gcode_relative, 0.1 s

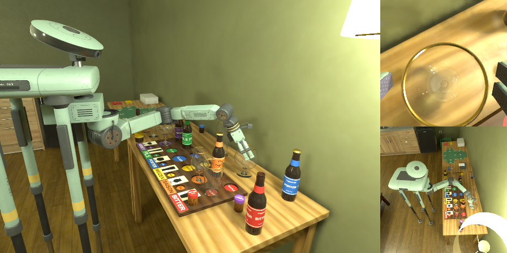R 897 -124 122, 49 -19 -85, -36 -93 0, 120. Base. Camera 310 -991 602, 29 90 -33, 95 -30 2

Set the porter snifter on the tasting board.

G91 G1 X-0.4 Y-0.2 Z0.0
